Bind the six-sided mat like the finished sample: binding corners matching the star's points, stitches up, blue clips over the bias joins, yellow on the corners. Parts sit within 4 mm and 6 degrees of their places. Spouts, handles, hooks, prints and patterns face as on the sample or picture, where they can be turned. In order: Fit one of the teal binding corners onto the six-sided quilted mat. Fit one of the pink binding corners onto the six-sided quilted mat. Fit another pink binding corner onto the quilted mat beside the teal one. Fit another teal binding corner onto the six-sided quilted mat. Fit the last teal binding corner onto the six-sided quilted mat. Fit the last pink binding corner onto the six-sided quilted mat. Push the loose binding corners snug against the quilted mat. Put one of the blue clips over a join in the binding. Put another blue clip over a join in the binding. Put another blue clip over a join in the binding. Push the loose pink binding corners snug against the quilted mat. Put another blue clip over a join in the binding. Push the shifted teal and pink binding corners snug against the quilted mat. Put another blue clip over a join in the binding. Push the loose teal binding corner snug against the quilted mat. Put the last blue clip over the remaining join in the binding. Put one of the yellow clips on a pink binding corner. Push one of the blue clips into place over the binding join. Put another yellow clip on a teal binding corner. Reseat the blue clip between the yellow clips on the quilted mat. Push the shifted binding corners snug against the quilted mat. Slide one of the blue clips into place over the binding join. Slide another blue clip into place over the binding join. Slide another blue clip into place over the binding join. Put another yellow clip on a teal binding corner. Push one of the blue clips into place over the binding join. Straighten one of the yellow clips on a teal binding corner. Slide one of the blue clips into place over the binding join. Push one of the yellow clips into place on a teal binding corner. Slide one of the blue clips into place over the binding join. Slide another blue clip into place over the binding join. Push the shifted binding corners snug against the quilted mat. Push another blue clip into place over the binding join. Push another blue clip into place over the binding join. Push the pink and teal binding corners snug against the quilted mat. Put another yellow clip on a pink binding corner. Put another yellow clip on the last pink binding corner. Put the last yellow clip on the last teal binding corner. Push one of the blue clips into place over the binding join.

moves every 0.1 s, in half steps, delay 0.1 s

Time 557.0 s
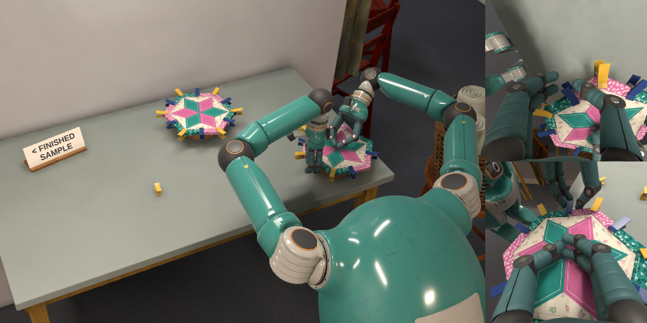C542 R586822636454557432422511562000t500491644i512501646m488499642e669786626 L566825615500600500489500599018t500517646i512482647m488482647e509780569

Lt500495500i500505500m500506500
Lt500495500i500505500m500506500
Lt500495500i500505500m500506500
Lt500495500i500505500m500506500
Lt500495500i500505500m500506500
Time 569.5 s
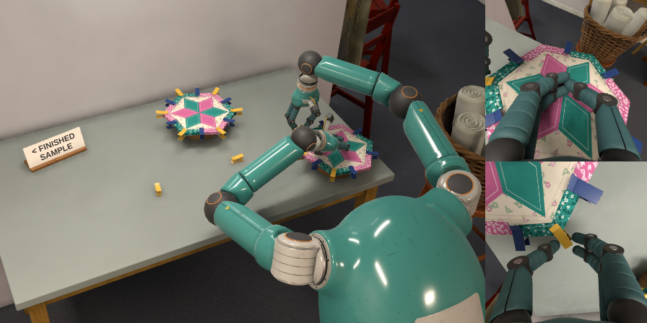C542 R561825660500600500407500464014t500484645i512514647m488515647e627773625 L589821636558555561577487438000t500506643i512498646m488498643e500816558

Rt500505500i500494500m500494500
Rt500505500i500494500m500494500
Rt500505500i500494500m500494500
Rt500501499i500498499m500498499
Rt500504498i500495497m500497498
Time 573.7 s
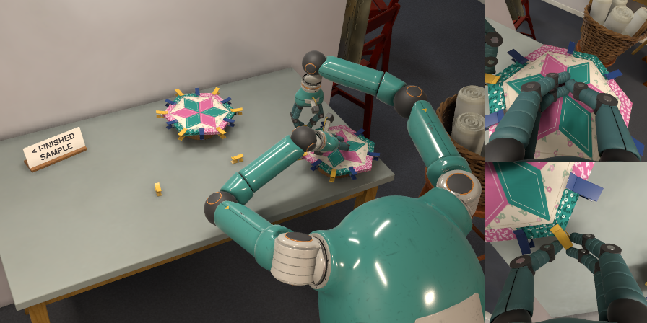C542 R564825660500600500403499477010t500485645i512515647m488509645e630773626 L589821636558555561577487438000t500507643i512498646m488498643e500816558

Rt500473501i500525500m500528502
Rt500476500i500525499m500529500
Rm500521500
hold
hold
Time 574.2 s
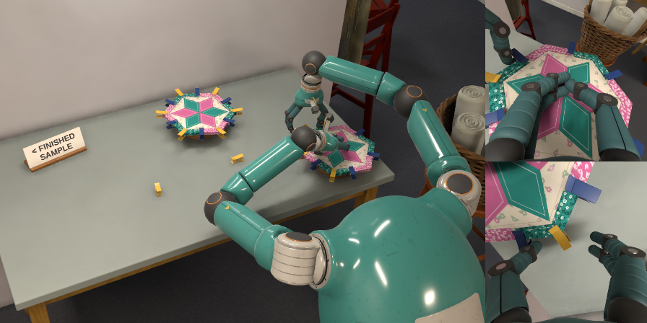C542 R564825660500600500403500477078t500451645i512547646m488547647e630773626 L589821636558555561577487438000t500507643i512498646m488499643e500816558

Rt500498500i500502500
Rt500499500
hold
hold
R499502503
R495502507
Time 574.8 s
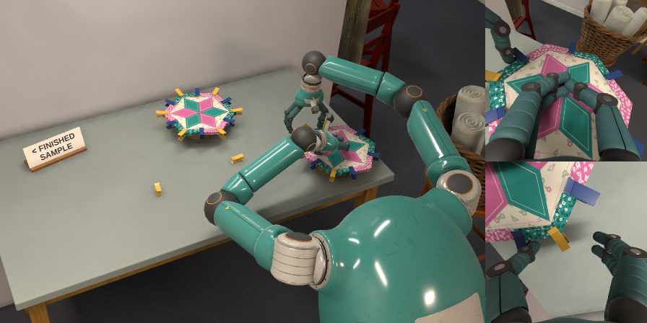C542 R564825660500600500403500477081t500450645i512548646m488548647e630773626 L589821636558555561577487438000t500507643i512498646m488499643e500816558

R485502515
R479494520
R478480523 Lm500495503
R498468517499500503500
R535466506498500505500
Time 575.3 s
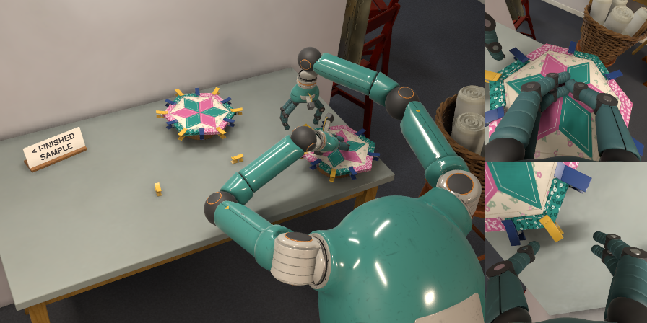C542 R560823664500600500403500477081t500450645i512548646m488548647e623773624 L589821636558555561577487438000t500507643i512498646m488499643e500816558

R574472498498498508500e604478519
R604486491498496513500
R611496487498496513500
R595500490497498511500
R562508493498498508500
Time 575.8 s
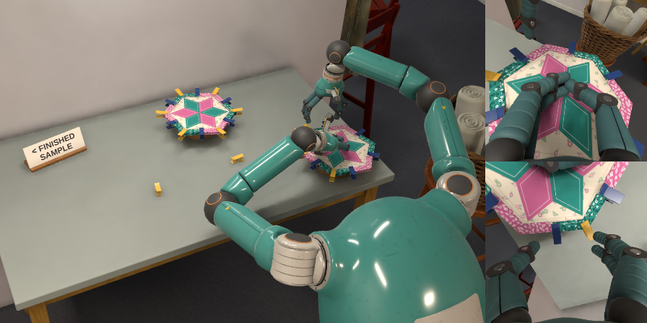C542 R582817663490599499404490475081t500450645i512548646m488548647e655770627 L589821636558555561577487438000t500507643i512498646m488498643e500817559

R529518498
R509522500
R501514502
hold
Lt500499500
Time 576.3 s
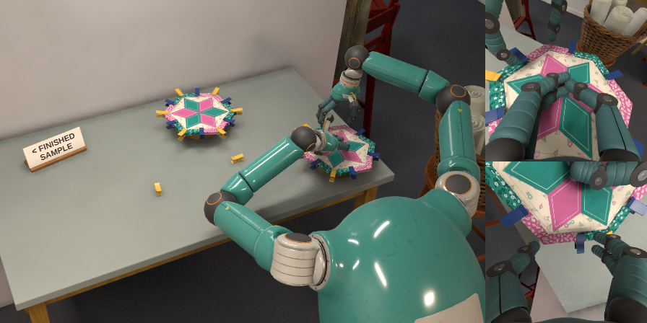C542 R588820662487599498404487474081t500450645i512548646m488548647e660771626 L589821636558555561577487438000t500507643i512498646m488498643e500817559

hold
R499504503
R500510504
R503516505
R503518505
R502516504
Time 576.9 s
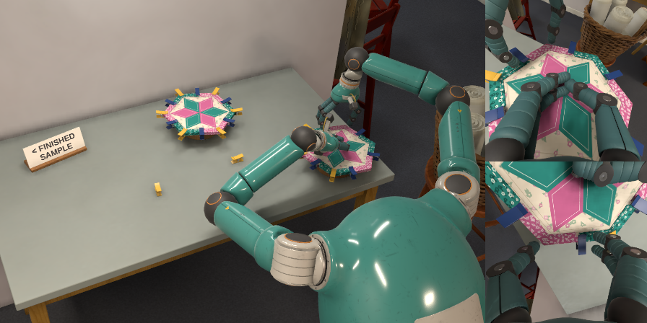C542 R588822662487599498404487474081t500450645i512548646m488548647e660772627 L589821636558555561577487438000t500506643i512498646m488498643e500817559

hold
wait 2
Rt500506500i500494500m500495500
R499502503
Rt500505500m500495500
Ri500496500m500495500
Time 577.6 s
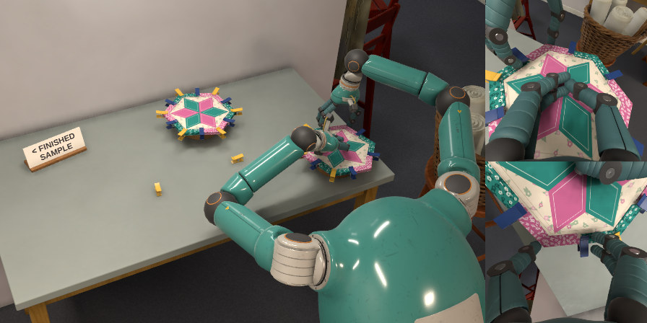C542 R588824663487599498404487474073t500454645i512544646m488545647e660773627 L589821636558555561577487438000t500506643i512498646m488498643e500817559

Rt500499500i500498500m500498500
Rt500509500i500491500m500492500
Rt500521498i500484499m500485499
Rt500526495i500480497m500481497
Rt500499500i500500501m500501500
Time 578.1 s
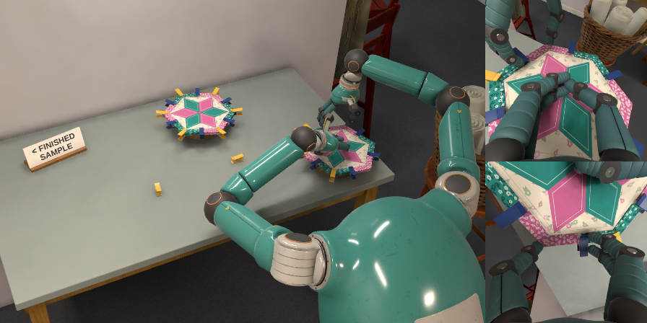C542 R588823663487599498404487474060t500461645i512539646m488538647e661773627 L589821636558555561577487438000t500506643i512498646m488498643e500817559

Ri500504500
Rt500491501i500508501m500510501
Rt500495500i500508500m500505500
Rt500499500m500501500
Rt500501500i500504501
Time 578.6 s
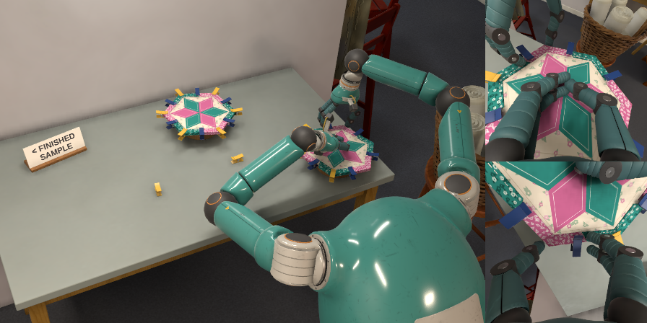C542 R588823663487599498404487474066t500457645i512540646m488541647e661773627 L589821636558555561577487438000t500506643i512498646m488498643e500817559

Lt500500501
R497502499 Lt500500501
R496502497 Lt500501500
R495502496i500499500 Lt500500499
hold
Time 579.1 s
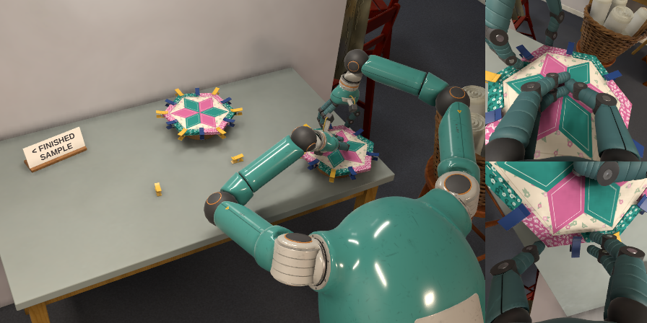C542 R588823662487599498404487474067t500458645i512543647m488541647e660773627 L589821636558555561577487438000t500507644i512498646m488498643e500817559

Ri500498500
hold
Ri500498500
Rt500502500i500497500
hold
Ri500497500
Ri500496500
hold
Rt500503500
hold
Lt500499500
Rt500503500
Ri500497499
hold
Rt500503500
hold
Rt500503500
Ri500500501
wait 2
Ri500501501
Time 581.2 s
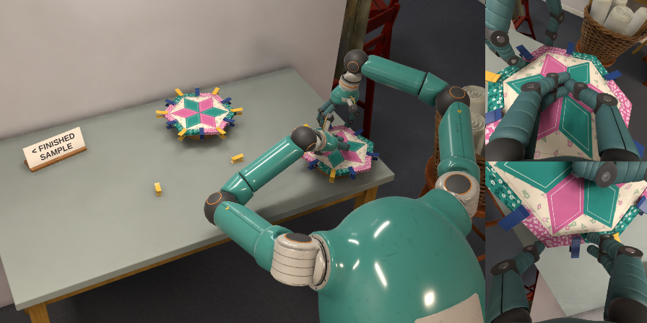C542 R588823662487599498404487474064t500458645i512539647m488541647e660773627 L589821636558555561577487438000t500507643i512498646m488498643e500817559

Rt500503499
Ri500502500
hold
R497504499t500503500
Ri500502500
Ri500502500
hold
hold
hold
hold
Ri500501501
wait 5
R501502502t500498501i500507500m500505500
R503498501t500497501i500508500
R501488502t500496501i500508500
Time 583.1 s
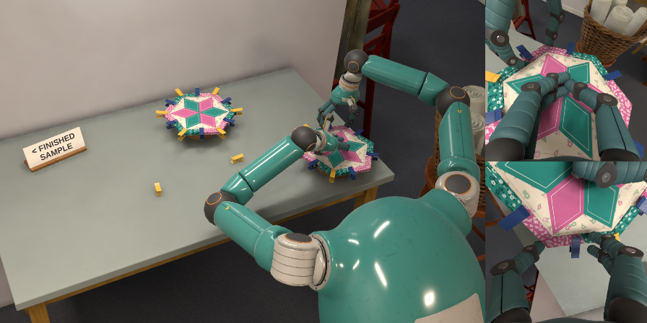C542 R588823662487599498404487474071t500457646i512545647m488544647e661773627 L589821636558555561577487438000t500507643i512498646m488499643e500817559

R501476502t500497500i500502500
R498468501i500499500
R496468502t500498499
R496482502
hold
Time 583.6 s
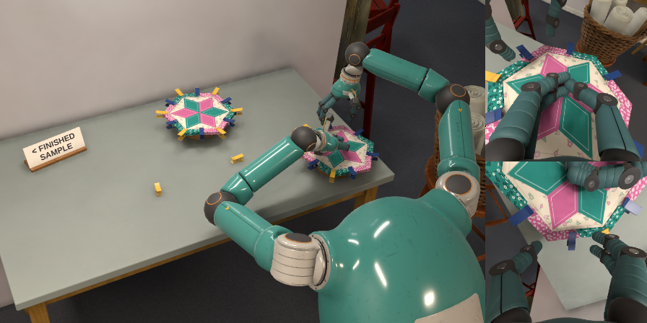C542 R587816661487599498404487474076t500453646i512547647m488545647e659770626 L589821636558555561577487438000t500507643i512498646m488498643e500817559

hold
hold
hold
R501502502
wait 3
R498502508499508498500t500508500i500492500m500492500e495490498
R496502514498518496500t500512500i500489500m500488500e483494502
R492502515497524495500t500512500i500489500m500488500e482498501
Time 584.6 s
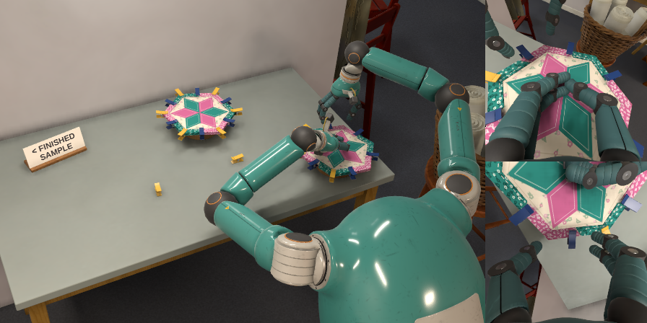C542 R587816663488599498403488480065t500458645i512541647m488540647e658769626 L589821636558555561577487438000t500507643i512498646m488498643e500816558

R492504515497524495500t500512500i500488500m500488500e478496501
R492500515500524496500t500512500i500488500m500488500e479498502
R493502517499524494500t500512500i500487500m500488500e478500501
R493502517498524496500t500512500i500487500m500488500
R493504517499526494500t500507498i500494498m500494498
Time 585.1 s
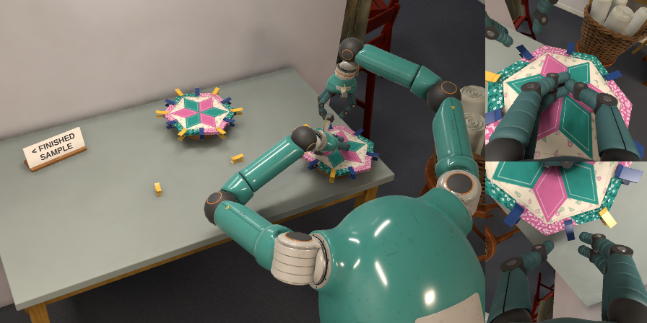C542 R586817667493600498400493503031t500476646i512524647m488523647e652769627 L589821636558555561577487438000t500507643i512498646m488499643e500817558

R493500517500526496500t500502500i500496500m500497500
R492502515500524496500t500506499i500494499m500495499
R492502515500524496500t500514496i500488497m500489497
R493502517502524495500t500502500i500498500m500498500
R493504517502524495500t500497501m500502501
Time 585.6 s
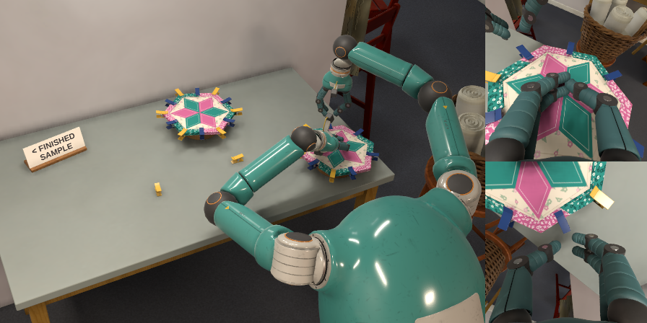C542 R584817671497600499403497526009t500488643i512514645m488513645e646769627 L589821636558555561577487438000t500507643i512498646m488499643e500817558

R493506517500524496500
R493518513500520496500
R497530511501516497500
R497536506 Lt500500501
R500534504 Lt500500501
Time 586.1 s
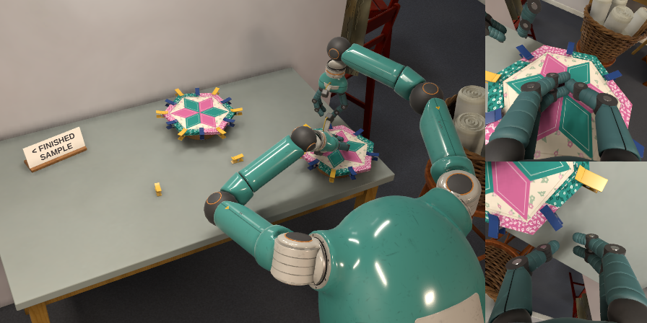C542 R583822673500600500409500541020t500481645i512518646m488518646e641771627 L589821636558555561577487438000t500507644i512498646m488499643e500817558

R501524502 Lt500499500
R501514502 Lt500500499
R498508501
hold
hold
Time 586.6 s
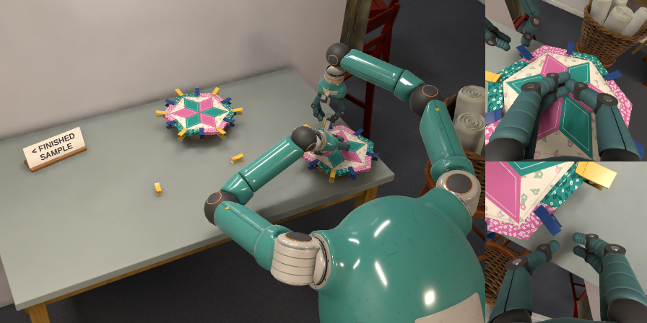C542 R583825673499600500409499541020t500481645i512518646m488518646e642773628 L589821636558555561577487438000t500507643i512498646m488499643e500817558

Lt500499500
R500500500
R502500492
R503500485e515490499 Le501508497
R505502479499500498500
R504502478
R503502480
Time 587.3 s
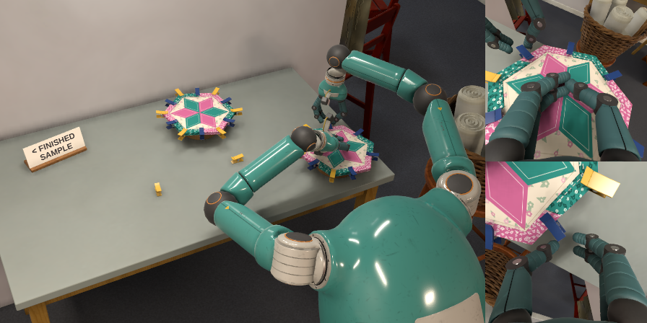C542 R583825670500600500409500541020t500481645i512518646m488518646e646771627 L589821636558555561577487438000t500507643i512498646m488499643e500816558

R503502485
R502500492
hold
Rt500497501
hold
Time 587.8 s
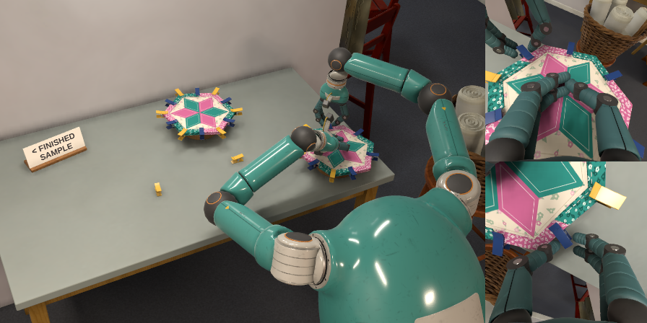C542 R584825667500600500409500541019t500482645i512518646m488518646e648771627 L589821636558555561577487438000t500507643i512498646m488499642e500816558

Rt500502501i500496500m500496500
Rt500503501i500495500m500495500
Rt500503501
Rt500504500i500495500m500495500
R498502501t500505500i500495500m500495500
Rt500505500i500495500m500495500
Rt500505500i500495500m500495500
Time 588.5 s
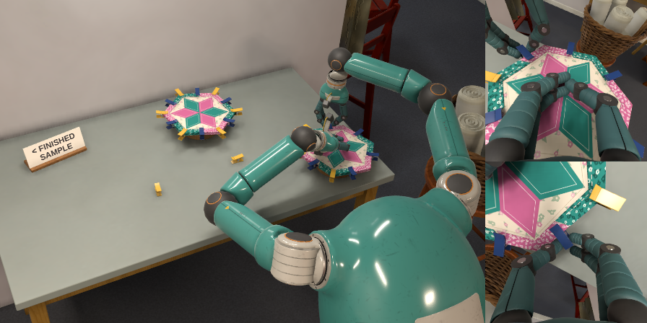C542 R584825667500600500409500541007t500487645i512512647m488512647e647771627 L589821636558555561577487438000t500507643i512498646m488499643e500816558

Rt500500499i500499500m500495500
Rt500499500m500495500
Rt500504498i500496498m500499499
Rt500508497i500494497m500498498
Rt500511496i500492497m500496497
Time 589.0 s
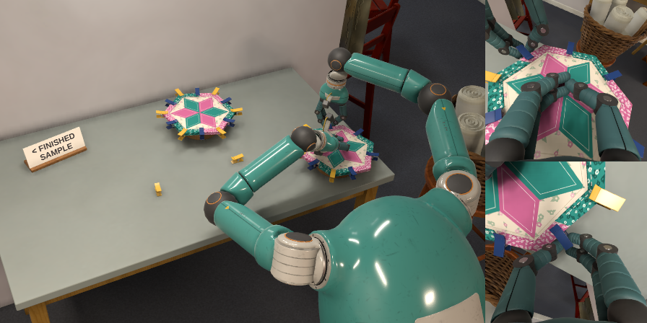C542 R584825667500600500409500541001t500489645i512510647m488506646e647771627 L589821636558555561577487438000t500507643i512498646m488499643e500816558

hold
Rt500508497i500491497
Rm500499500
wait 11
R497502499t500508496i500490495m500499499
R495502496502498499500t500509496i500489495m500498499
R494502494502496499500
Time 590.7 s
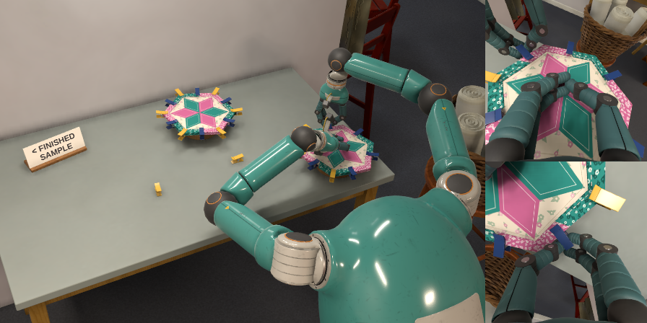C542 R583825666500600501408500540000t500492645i512510647m488503644e648771627 L589821636558555561577487438000t500507643i512498646m488499642e500816558

R494500494500494500500m500498499
Rt500509496
Ri500489496
Rt500508497i500490496m500499500
Rt500509496m500498499
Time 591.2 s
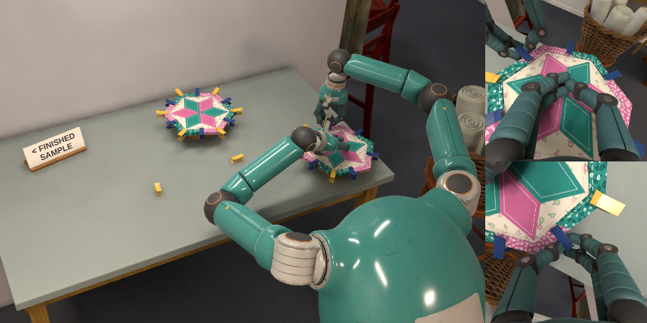C542 R583825665500600501407500538000t500492645i512510647m488502644e648771627 L589821636558555561577487438000t500507643i512498646m488499642e500816558

Ri500489495
R496502500497500499500
R493502499
R492500498
R491500496
hold
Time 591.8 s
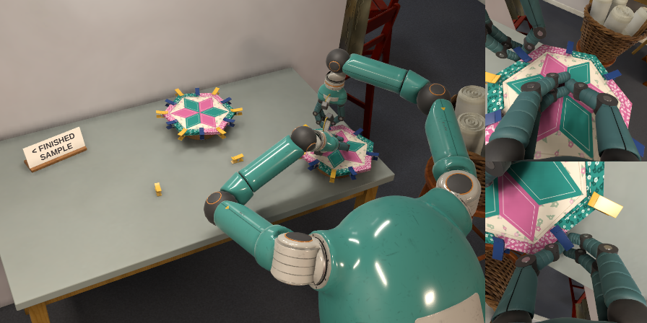C542 R582825665500600500407500538000t500492645i512510647m488502644e647771627 L589821636558555561577487438000t500507643i512498646m488499642e500816558

hold
hold
R495500498
R494500497500498500500
R491500496
hold
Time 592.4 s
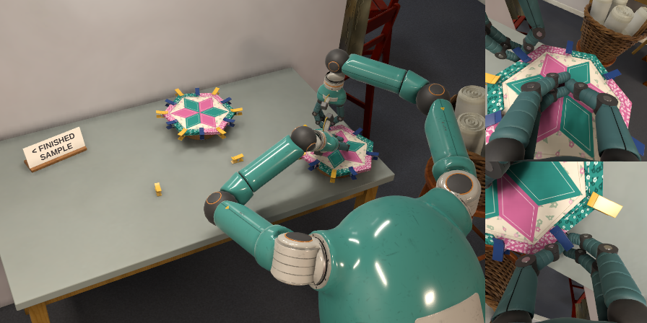C542 R581825665500600500407500537000t500492645i512510647m488502644e646772627 L589821636558555560577487438000t500507643i512498646m488499642e500816558

R494500497
R495500498t500510495i500490496
hold
hold
Lm500494504
R495502498500498500500
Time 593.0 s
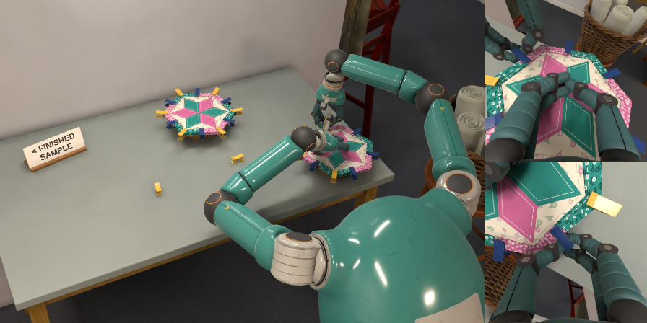C542 R581825665500600500407500537000t500492645i512510647m488502644e646772627 L589821636558555560577487438000t500507644i512498646m488499642e500816558

R491504500500492500500
R491504500500492500500
R496504502499496498500
hold
Rt500506498i500493498m500501501 Lt500500501
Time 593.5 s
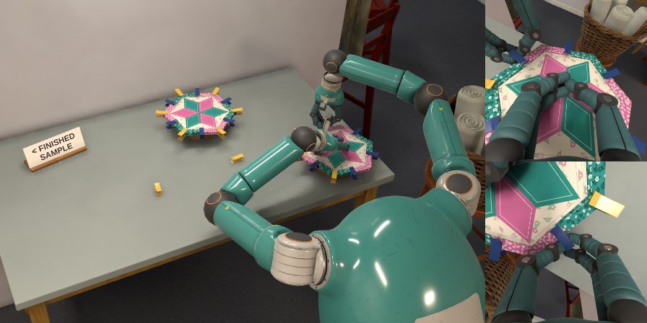C542 R580826664500600499405500532000t500493645i512510647m488502644e645772627 L589821636558555560577487438000t500507644i512498646m488499642e500816558

Rt500507497i500492497m500500501 Lt500500501
Ri500491497m500499500 Lt500499500
Rt500508496i500490496m500498499 Lt500500499
Rt500509496m500497498
hold
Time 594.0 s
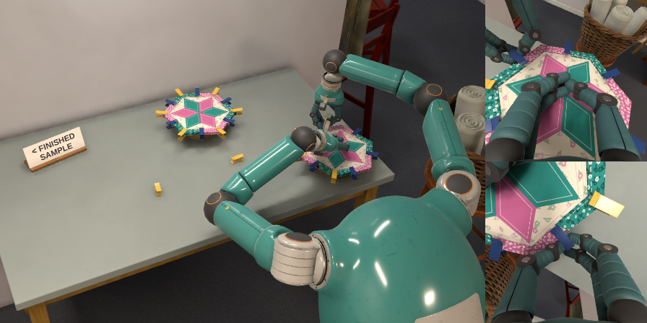C542 R580826664500600499405500533000t500493645i512510647m488502644e645772627 L589821636558555560577487438000t500507644i512498646m488499642e500816558

Rm500498499
Ri500489496 Lt500499500
hold
hold
hold
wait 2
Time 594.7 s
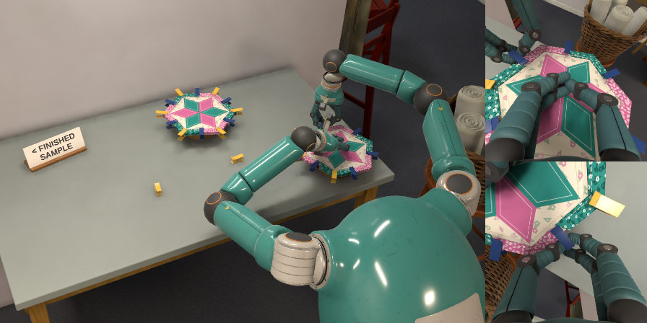C542 R580826664500600499405500533000t500493645i512510647m488502644e645772627 L589821636558555560577487438000t500507644i512498646m488499642e500816558

hold
hold
hold
hold
hold
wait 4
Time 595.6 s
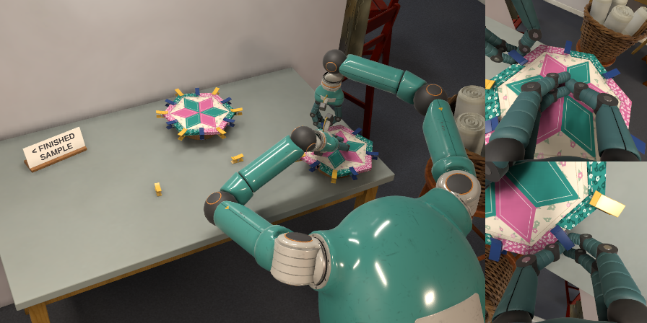C542 R580826664500600499405500533000t500493645i512510647m488502644e645772628 L589821636558555560577487438000t500507644i512498646m488499642e500816558

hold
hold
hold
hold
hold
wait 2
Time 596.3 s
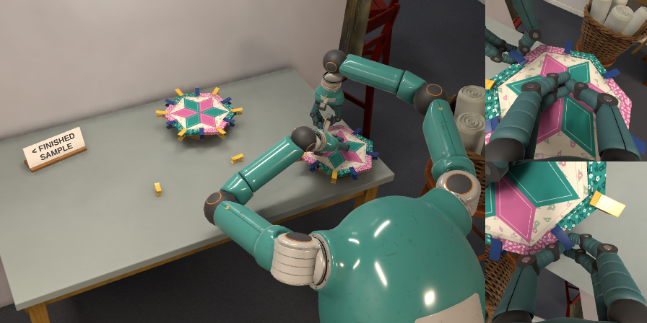C542 R580826664500600499405500533000t500493645i512510647m488502644e645772627 L589821636558555560577487438000t500507644i512498646m488499642e500816558

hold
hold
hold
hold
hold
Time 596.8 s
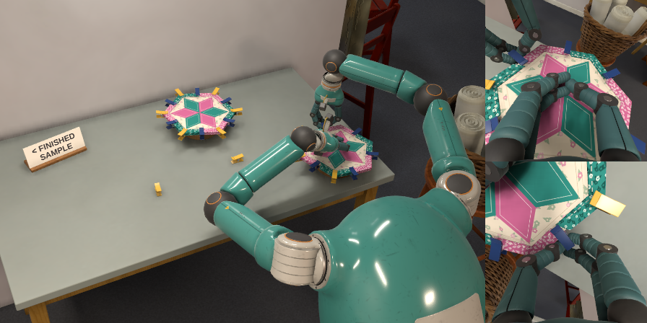C542 R580826664500600499405500533000t500493645i512510647m488502644e645772627 L589821636558555560577487438000t500507644i512498646m488499642e500816558

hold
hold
R499502503
R497502506t500507497
R495502507
R494502510m500499500
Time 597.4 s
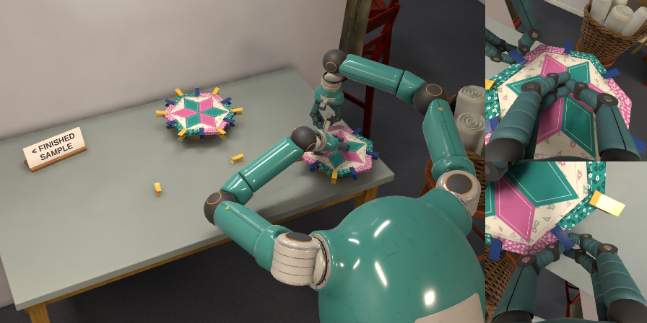C542 R579826665500600499405500533000t500493645i512510647m488502644e644772627 L589821636558555560577487438000t500507644i512498646m488499642e500816558

R493502513t500507497i500490496
hold
hold
hold
R498502501t500505498i500493497m500499500
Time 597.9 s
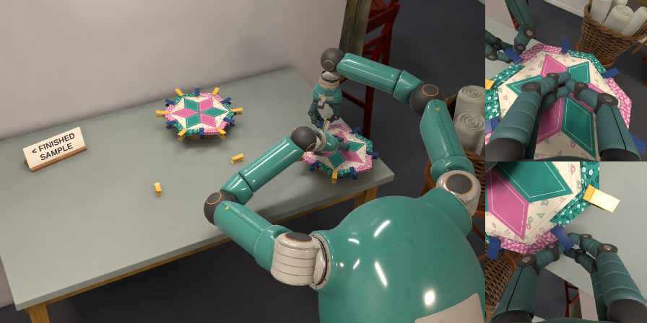C542 R578826666500600499405500533000t500493645i512510647m488502644e642772627 L589821636558555560577487438000t500507644i512498646m488500642e500816558

Rt500502499i500497499m500499500
R496502502t500499500i500501500m500501500
Rt500498500i500502500m500503500
R497502504t500497500i500504500m500504500
R499502507t500496500i500504500m500505500 Lm500493504
R496502518t500490500i500510500m500512501
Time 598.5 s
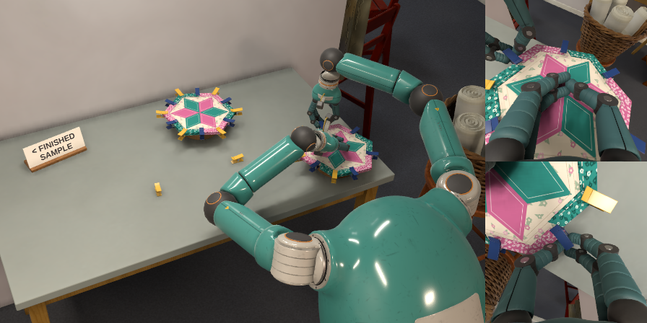C542 R578826666500600499405500533002t500489645i512512647m488505645e641772627 L589821636558555560577487438000t500507644i512498646m488500642e500816558

R493500529i500508500m500512502
R483490536500496500500t500494500i500504500
R475480538501490502500
R461482521503480501500m500503501
R453492501502470499500
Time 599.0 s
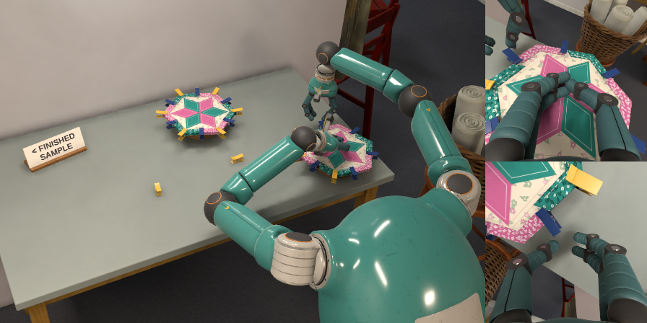C542 R575823673500600499404500530020t500481646i512519647m488516646e632773626 L589822636558555560577487438000t500507644i512498646m488500642e500816558

R447500486500464500500m500501500
R447500481501462502500
R449500477501462502500
R452500474502464499500e466494487
R461504474502468499500e476496490
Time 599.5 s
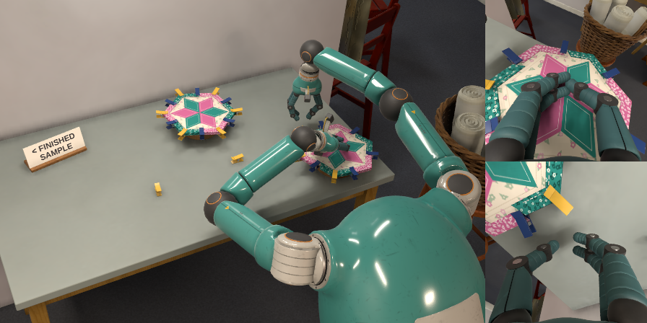C542 R560822669499600500400499495021t500481646i512519647m488518646e617773621 L589822636558555560577487438000t500507644i512498646m488500642e500816558

R470508478500474500500e490500494
R489518483498486501500e510504506
R502522487
R509518495
hold
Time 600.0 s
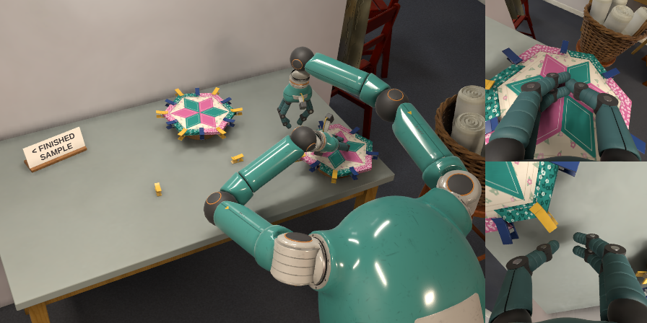C542 R556825664500600501402500479021t500481646i512519647m488518646e618773622 L589822636558555560577487438000t500507644i512498646m488500642e500816558

hold
hold
R509500495500498500500
R517500489
R520502487
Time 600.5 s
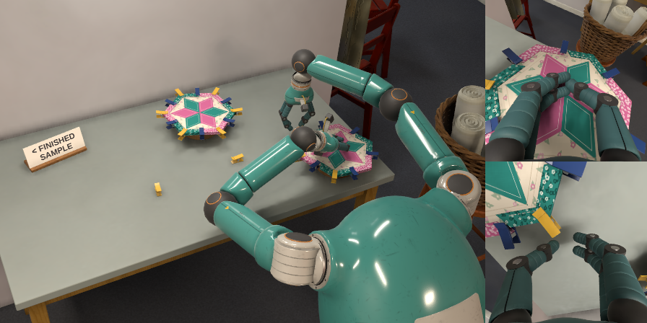C542 R558825662500600501402500479021t500481646i512519647m488518646e622773623 L589822636558555560577487438000t500507644i512498646m488500642e500816558

R519502485
R517502486498498501500
R514502488
R508502493
hold
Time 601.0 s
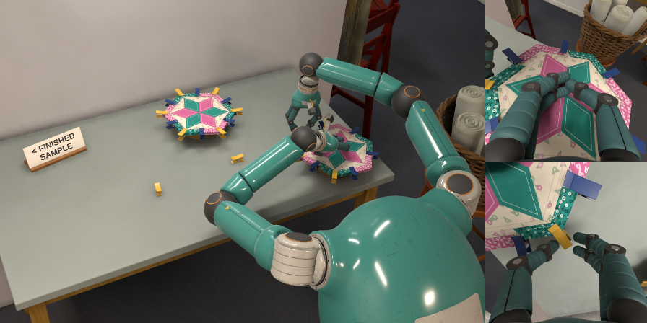C542 R561825659499600500403499478021t500481646i512519647m488518646e629773625 L589822636558555560577487438000t500507644i512498646m488500642e500816558

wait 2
Rt500505500i500494500m500495500
hold
Rt500505500i500494500
Rt500505500i500494500m500495500
Rt500505500i500494500m500495500
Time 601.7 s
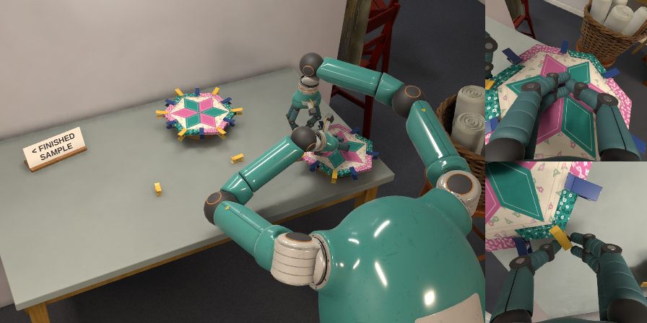C542 R561825659499600500402499478011t500486646i512513647m488513647e629773625 L589822636558555560577487438000t500507644i512498646m488500642e500816558

Rt500505500i500494500m500495500
Rt500505500i500494500m500495500
Rt500500499i500498499m500495500
Rt500502499i500497499m500499500
Rt500505497i500494497m500498498
